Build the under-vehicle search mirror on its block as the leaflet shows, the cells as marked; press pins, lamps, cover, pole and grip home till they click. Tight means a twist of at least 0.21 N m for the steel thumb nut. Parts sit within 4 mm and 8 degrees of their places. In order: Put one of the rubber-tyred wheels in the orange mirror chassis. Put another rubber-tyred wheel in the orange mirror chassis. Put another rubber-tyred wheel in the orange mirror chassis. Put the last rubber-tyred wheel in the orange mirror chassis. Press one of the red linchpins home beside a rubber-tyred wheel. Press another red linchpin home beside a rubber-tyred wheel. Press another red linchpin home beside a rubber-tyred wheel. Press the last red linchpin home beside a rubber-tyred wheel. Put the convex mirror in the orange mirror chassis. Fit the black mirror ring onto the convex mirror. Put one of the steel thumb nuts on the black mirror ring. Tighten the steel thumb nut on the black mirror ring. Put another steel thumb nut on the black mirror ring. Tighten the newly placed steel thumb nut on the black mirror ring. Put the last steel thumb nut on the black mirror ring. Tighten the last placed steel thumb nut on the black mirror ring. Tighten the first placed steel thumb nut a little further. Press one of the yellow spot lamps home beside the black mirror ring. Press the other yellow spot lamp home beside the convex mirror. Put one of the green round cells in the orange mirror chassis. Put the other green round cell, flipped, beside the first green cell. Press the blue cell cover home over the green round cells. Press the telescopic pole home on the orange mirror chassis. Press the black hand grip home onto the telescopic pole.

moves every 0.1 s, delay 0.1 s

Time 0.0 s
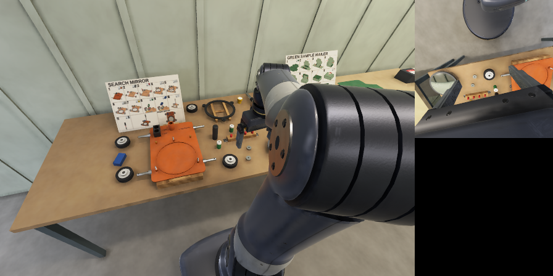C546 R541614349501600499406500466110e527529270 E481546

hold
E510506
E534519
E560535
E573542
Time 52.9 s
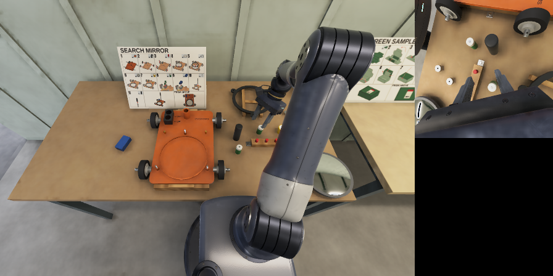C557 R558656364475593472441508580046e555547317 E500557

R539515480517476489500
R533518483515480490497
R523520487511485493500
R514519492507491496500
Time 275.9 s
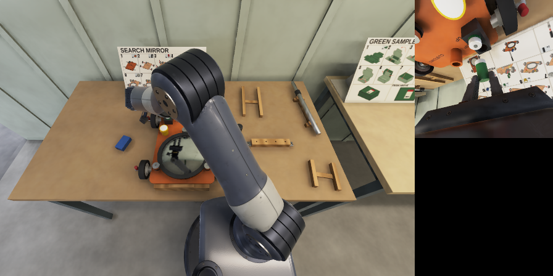C557 R455645388520571568403504524025e493551303 E500557

hold
R501501500
R502501500501500500500
hold
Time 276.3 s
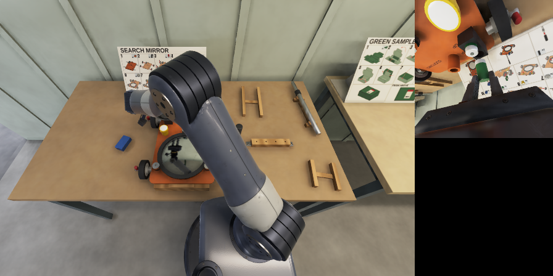C557 R453647387518571568403502524025e492552303 E500557

hold
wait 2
R501499500
hold
hold
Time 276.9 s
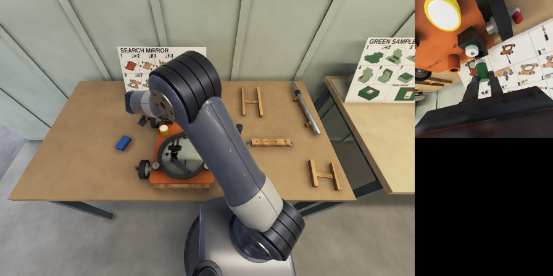C557 R454647387518570569403501524025e492552303 E500557

hold
R500507500
R500513500499500501500
R500514500
R500511500
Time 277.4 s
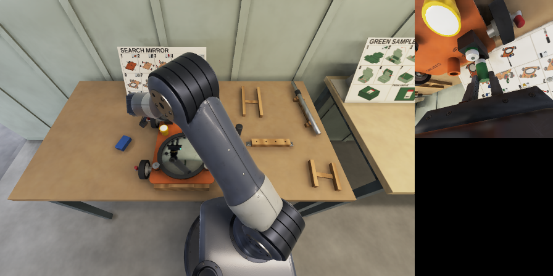C557 R453650387518571568403501524025e491553304 E500557

R500508500
hold
hold
hold
R501509500
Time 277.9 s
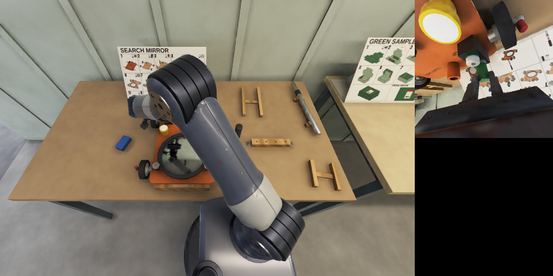C557 R453653388518571568403501524025e490554305 E500557

R501517500
R501517500
R501512500
R501506500
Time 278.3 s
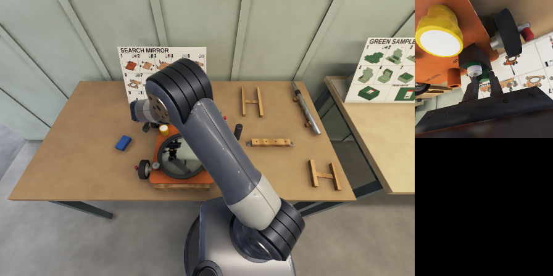C557 R453659387518571568403501524025e488557307 E500557

hold
hold
R501501500500500500510
hold
hold
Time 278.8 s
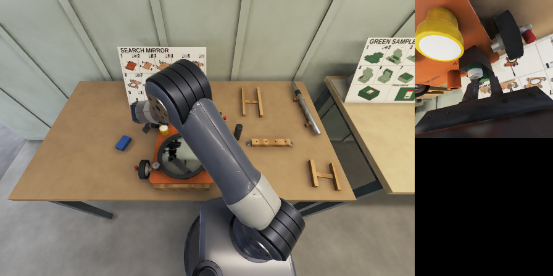C557 R453660387517571568403501524028e488558307 E500557

R500500500
hold
hold
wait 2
R495488489499500500500
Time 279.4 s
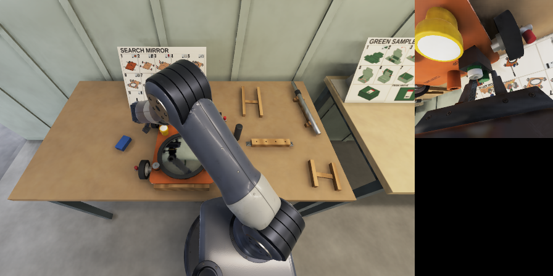C557 R453660387518571568403501524035e488558307 E500557

R487477479496500501507
R468479472488501504500
R450489468480503506509
R440498465475503508500
